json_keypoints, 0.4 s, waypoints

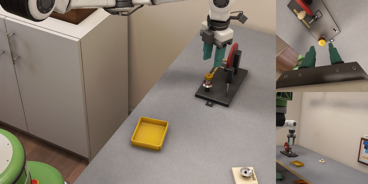R 740 351 143, 0 0 -100, 84 -54 0, 40. Base. Camera 945 -782 914, -29 72 -63, 92 39 1
{"arm": {"points": [740.9, 351.8, 263.4, 715.1, 367.5, 143.4, 765.7, 334.9, 143.4]}, "base": [0.0, 0.0, 0.000]}

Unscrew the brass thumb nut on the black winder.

{"arm": {"points": [737.4, 347.2, 202.1, 717.9, 370.2, 82.2, 756.5, 324.1, 82.1]}}
